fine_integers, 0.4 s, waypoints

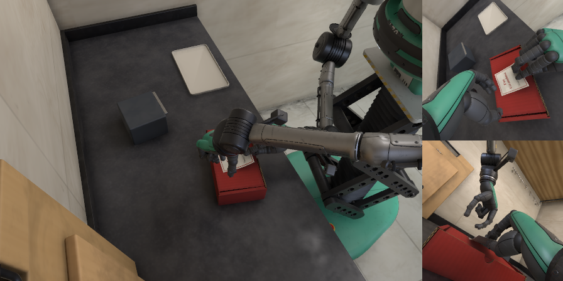R 467 110 83, 91 0 -42, 42 0 91, 0, tips 15 39 124, 24 49 125, 7 54 125, -10 42 60, -21 40 55. L 537 161 108, -7 16 -98, -30 94 18, 39, tips 16 -20 124, 23 -74 125, 6 -74 125, -10 -41 66, -22 -39 60. Base. Camera 632 571 743, -9 -61 -79, -99 15 0
46671,10986,8292,15209,15188,9732,0,1457,3901,12424,2368,4899,12521,665,5361,12473,-990,4162,6022,-2111,4027,5459,53742,16118,10797,4836,-30502,-2692,3920,1552,-1984,12404,2334,-7410,12528,650,-7398,12522,-965,-4052,6612,-2170,-3910,5971,0,0,0

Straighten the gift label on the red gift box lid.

47126,11323,8292,15854,14212,9118,25,1636,4323,12304,2384,5034,12516,643,5163,12373,-1005,4154,5931,-2080,4059,5292,53712,15920,10797,4805,-30551,-2678,3945,1545,-2011,12402,2339,-7358,12527,653,-7399,12523,-949,-4066,6641,-2129,-3895,5938,-16,3,-3
